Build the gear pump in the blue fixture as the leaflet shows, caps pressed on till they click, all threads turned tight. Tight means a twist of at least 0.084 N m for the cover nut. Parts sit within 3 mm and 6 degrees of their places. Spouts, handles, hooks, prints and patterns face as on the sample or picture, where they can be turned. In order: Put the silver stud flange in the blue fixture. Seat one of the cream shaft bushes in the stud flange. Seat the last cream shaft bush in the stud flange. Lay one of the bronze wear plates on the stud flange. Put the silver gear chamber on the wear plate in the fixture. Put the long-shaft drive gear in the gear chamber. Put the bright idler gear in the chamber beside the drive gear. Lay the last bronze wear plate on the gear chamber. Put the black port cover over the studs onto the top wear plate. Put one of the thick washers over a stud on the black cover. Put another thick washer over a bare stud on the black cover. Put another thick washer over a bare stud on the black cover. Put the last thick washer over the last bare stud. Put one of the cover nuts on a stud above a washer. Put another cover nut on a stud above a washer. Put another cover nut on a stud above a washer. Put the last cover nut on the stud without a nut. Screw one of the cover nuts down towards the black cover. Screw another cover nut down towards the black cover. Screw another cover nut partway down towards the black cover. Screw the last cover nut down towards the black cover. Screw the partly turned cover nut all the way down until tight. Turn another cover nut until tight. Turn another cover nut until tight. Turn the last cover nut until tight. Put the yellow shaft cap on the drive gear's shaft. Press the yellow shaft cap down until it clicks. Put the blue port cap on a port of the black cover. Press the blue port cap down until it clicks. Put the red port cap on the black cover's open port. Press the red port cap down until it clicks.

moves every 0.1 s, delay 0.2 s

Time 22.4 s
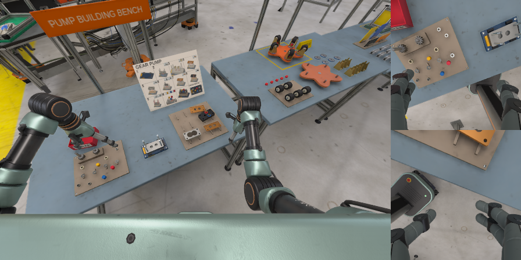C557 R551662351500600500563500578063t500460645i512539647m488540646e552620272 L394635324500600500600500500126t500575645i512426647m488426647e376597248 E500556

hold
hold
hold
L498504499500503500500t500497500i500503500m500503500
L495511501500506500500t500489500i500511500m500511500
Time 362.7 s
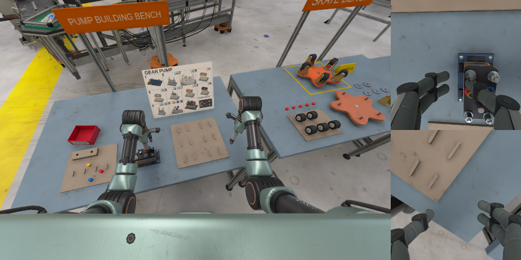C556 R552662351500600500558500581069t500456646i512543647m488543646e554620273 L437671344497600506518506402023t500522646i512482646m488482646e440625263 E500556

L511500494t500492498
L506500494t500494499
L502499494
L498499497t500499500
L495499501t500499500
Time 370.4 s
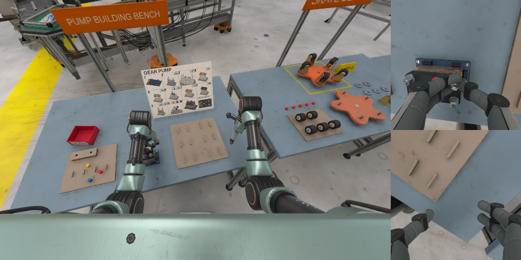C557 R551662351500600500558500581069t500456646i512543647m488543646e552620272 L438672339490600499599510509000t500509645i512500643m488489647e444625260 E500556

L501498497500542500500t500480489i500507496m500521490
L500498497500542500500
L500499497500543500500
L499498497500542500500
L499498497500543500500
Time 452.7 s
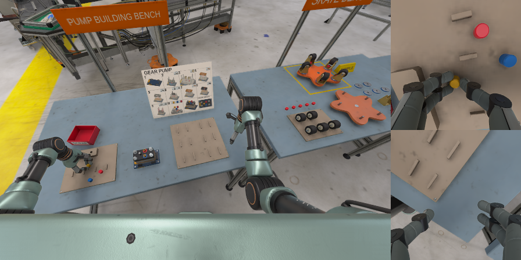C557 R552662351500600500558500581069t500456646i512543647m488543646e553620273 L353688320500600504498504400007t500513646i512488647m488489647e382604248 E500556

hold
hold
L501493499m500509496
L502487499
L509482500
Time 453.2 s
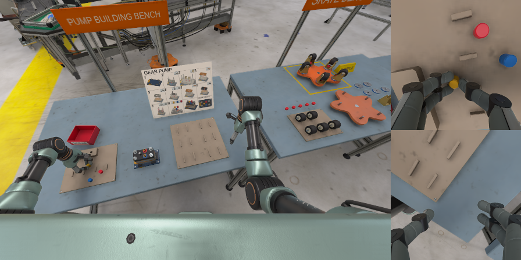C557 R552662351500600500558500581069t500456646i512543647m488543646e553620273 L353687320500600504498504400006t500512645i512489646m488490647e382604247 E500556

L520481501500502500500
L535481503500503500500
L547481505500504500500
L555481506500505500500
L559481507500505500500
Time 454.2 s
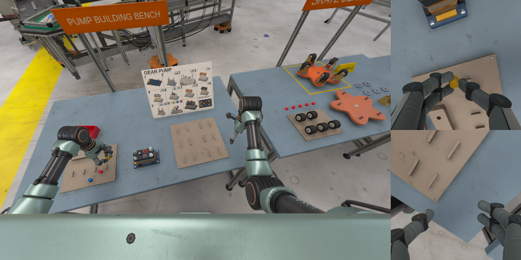C557 R552662351500600500558500581069t500456646i512543647m488543646e553620273 L392670325500600504487504401005t500512645i512489646m488490647e392613243 E500556

L559484507500506500500
L552490506500505500500
L544495505500504500500
L528502502
L514507500500501500500
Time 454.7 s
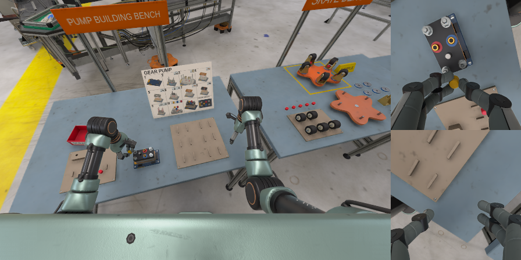C557 R551662351500600500558500581069t500456646i512543647m488543646e552620273 L420663329501600504478504403005t500512645i512489646m488490647e417625249 E500556

L504507499
hold
hold
hold
hold
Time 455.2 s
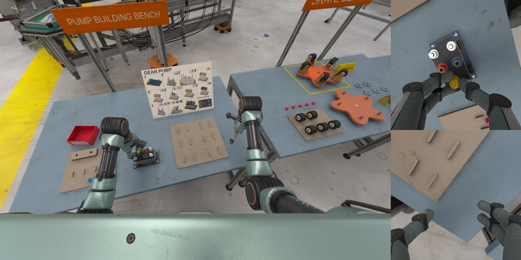C557 R552662351500600500558500581069t500456646i512543647m488543646e553620273 L426665330501600504476504403005t500512645i512489646m488490647e423626250 E500556

hold
L499499499
hold
hold
hold
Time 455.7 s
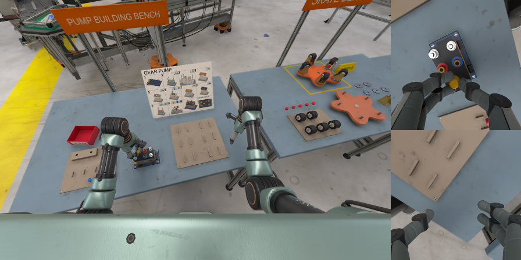C557 R551662351500600500558500581069t500456646i512543647m488543646e553620273 L426665330501600504476504403005t500512645i512489646m488490647e422626250 E500556

hold
L500500500501500499500
L500502500502500499500
L499503500503500499500
L500503499
L500504499
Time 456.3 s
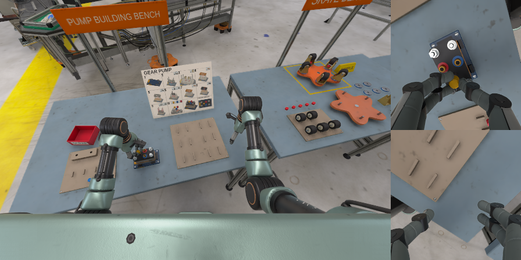C557 R551662351500600500558500581069t500456646i512543647m488543646e553620273 L425666330502600506476506403005t500512645i512489646m488490647e421626248 E500556

L501505499t500491496i500509496
L501504499
L501503499t500495498i500505498m500504498
L500501499t500499500i500499500m500500501
Lt500501500i500498500m500498500
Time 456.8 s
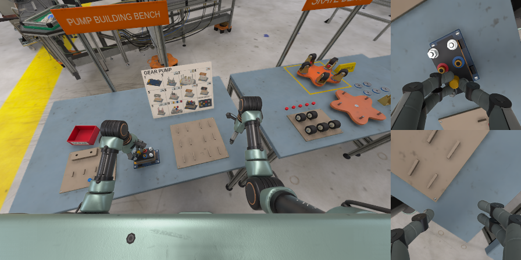C557 R551662351500600500558500581069t500456646i512543647m488543646e553620273 L425668330502600507476507403006t500512645i512489646m488490646e421626248 E500556

Lt500502500i500497500m500497500
Lt500504499i500496500m500497499
Lt500506499i500494500m500493499
Lt500504500i500494500m500493500
Li500497500m500496500
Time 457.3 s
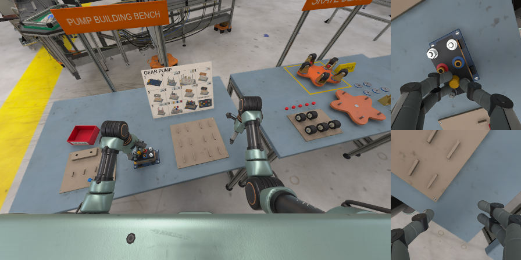C557 R551662351500600500558500581069t500456646i512543647m488543646e553620273 L425669330502600507476508403015t500517645i512484646m488485646e421626248 E500556

hold
Lt500501500
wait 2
L501495499
L501491499
L501489500499500500500
L502490500497500501500
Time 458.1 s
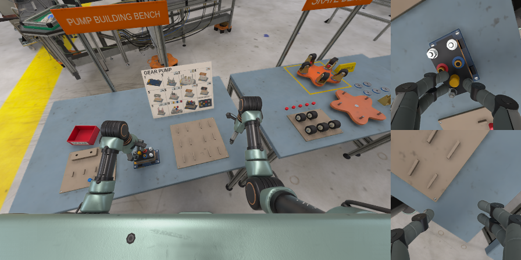C557 R551662351500600500558500581069t500456646i512543647m488543646e553620273 L426667330502600507476508403022t500520645i512481646m488481646e421626248 E500556

L504493501495500502500
L505496502493500502500
L504498501494500502500
L503498500496500501500
L501498499
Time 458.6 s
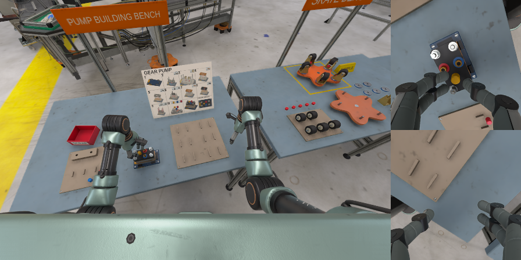C557 R551662351500600500558500581069t500456646i512543647m488543646e552620272 L427664331500600499476499403022t500520645i512481646m488481646e425626254 E500556

hold
hold
Lt500496500i500504500m500505500
hold
Li500504500
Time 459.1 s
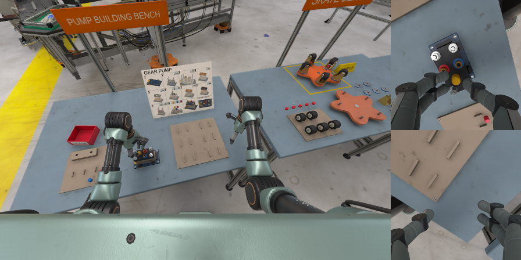C557 R551662351500600500558500581069t500456646i512543647m488543646e553620273 L427664331500600497476497403020t500519645i512482646m488482646e426625255 E500556

Lt500496500i500504500m500505500
Lt500496500i500504500m500505500
Li500504500m500505500
Lt500496500i500504500m500505500
Lt500496500i500504500m500505500
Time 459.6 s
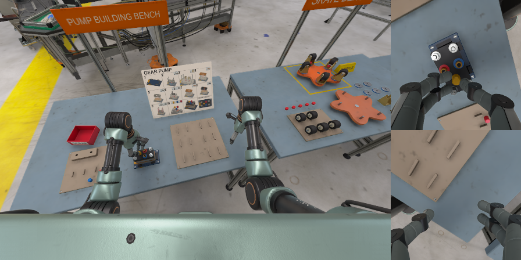C557 R551662351500600500558500581069t500456646i512543647m488543646e553620273 L427664331500600497476497403007t500513645i512488646m488489647e426625255 E500556

Li500504500m500505500
Lt500496500i500504500
L500500499t500496500i500504500
L500502499t500500501i500499500
L500504499t500497499i500503499m500504499
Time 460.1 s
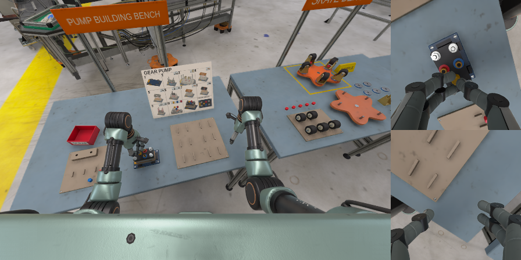C557 R551662351500600500558500581069t500456646i512543647m488543646e553620272 L427664331500600497476497403000t500507645i512493646m488495647e426625255 E500556

L500506499t500493496i500506497m500507497
L501507499t500488494i500510496m500510495
L501509499t500492496i500506498m500507497
L500512498t500495498i500503499m500504499
L500514498t500491496i500506497m500507497
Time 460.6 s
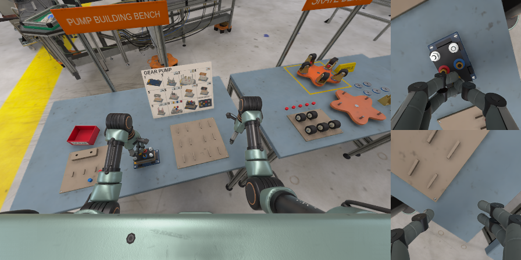C557 R551662351500600500558500581069t500456646i512543647m488543646e552620273 L427666331499600497476497403000t500504644i512497645m488499645e426626255 E500556

L500515498
hold
hold
hold
L499508498t500492497
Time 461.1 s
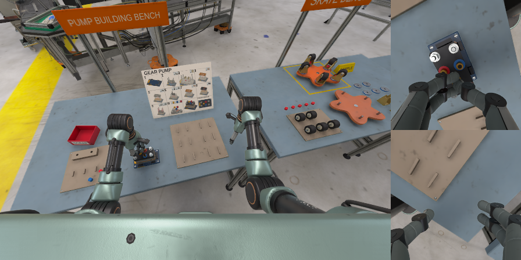C556 R551662352499600500558500581069t500456646i512543647m488543646e552620274 L427667333499600498476498403000t500504643i512497645m488499644e426626257 E500556

L497501497t500496498i500502499m500503499
L487493493501500499500t500509501i500491501m500490501
L473486486504500499500t500516502i500484502m500483502
L456489477506500499500t500515503i500485502m500484502
L445500471505499499500
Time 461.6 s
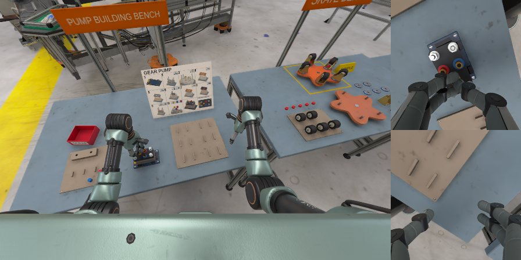C557 R551662351500600500558500581069t500456646i512543647m488543646e552620272 L422664328499600500476500403002t500511644i512491645m488491645e419625251 E500556

L440512469
L441517472t500502500
L442519474
L441519474
L442519472
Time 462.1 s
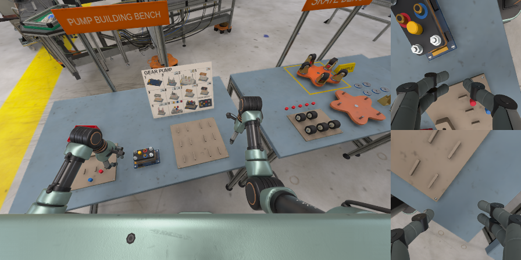C557 R552662351500600500558500581069t500456646i512543647m488543646e553620273 L394670316500600504477504403022t500521646i512481647m488481647e385607234 E500556

L444518472
L447517474
L457515479501499500500
L471514485
L487512492500500500500
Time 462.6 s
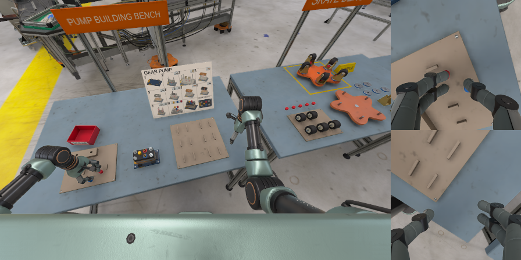C557 R552662351500600500558500581069t500456646i512543647m488543646e553620273 L366680303501600504478504403023t500521646i512481647m488481647e370587229 E500556

L497507498
L500502499
hold
hold
L502503498
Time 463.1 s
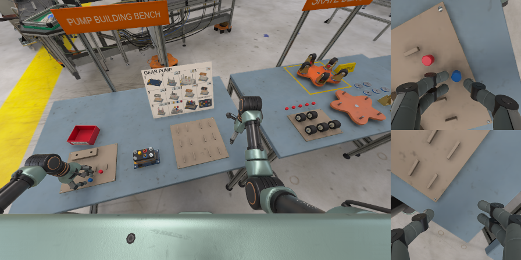C557 R552662351500600500558500581069t500456646i512543647m488543646e553620273 L362683301501600504478504403023t500521646i512481647m488481647e370589228 E500556

L503508497
L502510497
L501509498
L501505500
hold
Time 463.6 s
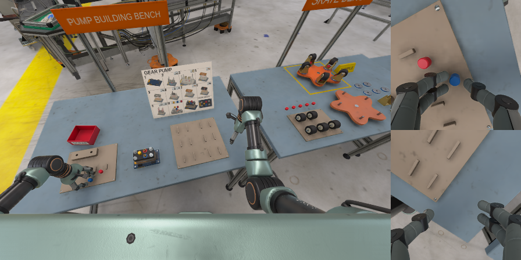C557 R552662351500600500558500581069t500456646i512543647m488543646e553620273 L363687300501600504477504403023t500521646i512481647m488481647e373593228 E500556

hold
Lt500495500i500505500m500505500
hold
Lt500494500i500506500m500506500
Lt500494500i500506500m500506500
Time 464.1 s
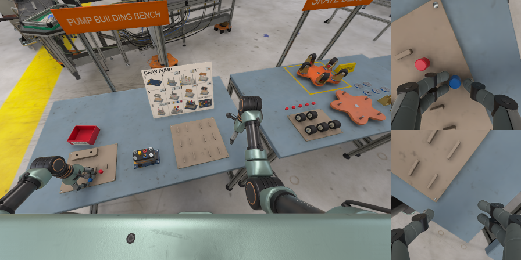C557 R552662351500600500558500581069t500456646i512543647m488543646e553620273 L363688301501600504478504403017t500518646i512484647m488484647e374594228 E500556

Lt500495500i500506500m500506500
Lt500498499i500501499m500502499
Lt500495497i500504498m500504498
Lt500490496i500507497m500507497
Lt500488495i500509497m500508497
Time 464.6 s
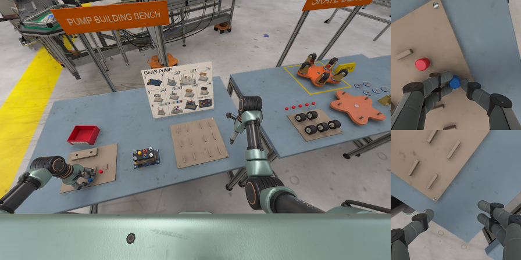C557 R552662351500600500558500581069t500456646i512543647m488543646e553620273 L363688301501600504477504403010t500515646i512487647m488487647e374594228 E500556

hold
Lm500509496
Li500509496
hold
L501498499
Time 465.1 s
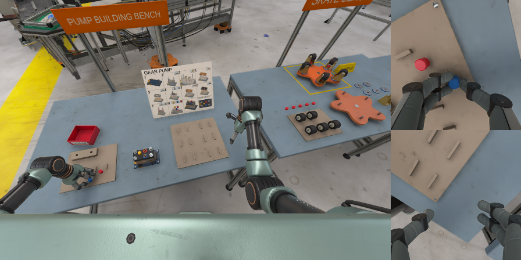C557 R552662351500600500558500581069t500456646i512543647m488543646e553620273 L363688301501600504478504403008t500513645i512488647m488488646e374594228 E500556

L501493499
L502487499
L509482502
L519479506
L534478511
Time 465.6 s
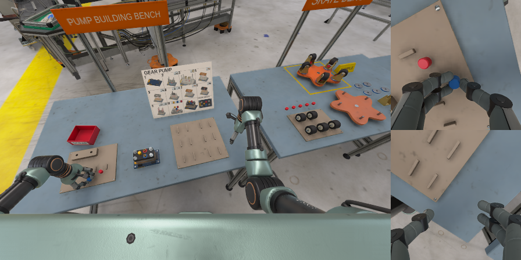C557 R552662351500600500558500581069t500456646i512543647m488543646e553620273 L364684301501600504477504403008t500513645i512488646m488488646e371590228 E500556

L546478516
L554478520
L556479521
L557479521500501500500
L558478521
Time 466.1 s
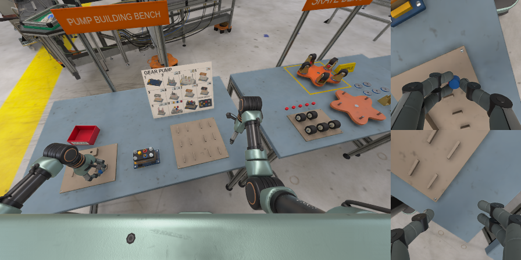C557 R552662351500600500558500581069t500456646i512543647m488543646e553620273 L389672311501600504477504403008t500513645i512488646m488488646e377598230 E500556

L558478521
L557480521
L559484522
L558490521
L551498518
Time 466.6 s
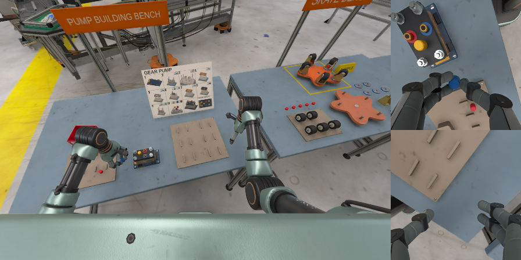C557 R552662351500600500558500581069t500456646i512543647m488543646e553620273 L418663322501600504477504403008t500513645i512488646m488488646e406621241 E500556

L542506514500501500500
L524511507
L510512502
L501508499
L499504499
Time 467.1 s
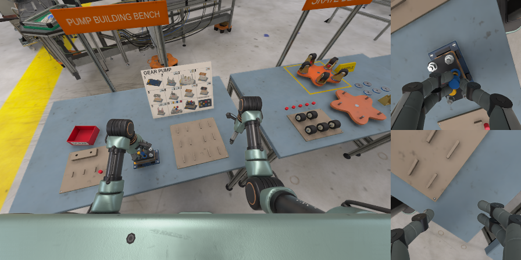C557 R551662351500600500558500581069t500456646i512543647m488543646e552620272 L432667327501600504476504403008t500513645i512488646m488488646e430627248 E500556

hold
hold
hold
L501500499501500500500
L501501499502500500500
